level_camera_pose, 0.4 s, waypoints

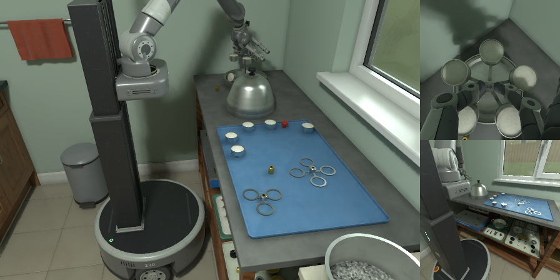R 198 544 1771, 28 87 40, 81 0 -58, 14, tips 0 -21 175, 30 126 156, 0 17 177, -30 126 155. Base. Camera 1508, -1 54 84, 100 2 0
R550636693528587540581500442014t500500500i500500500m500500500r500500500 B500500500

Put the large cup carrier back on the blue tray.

R550627693528587540581500442000t500522491m500468483
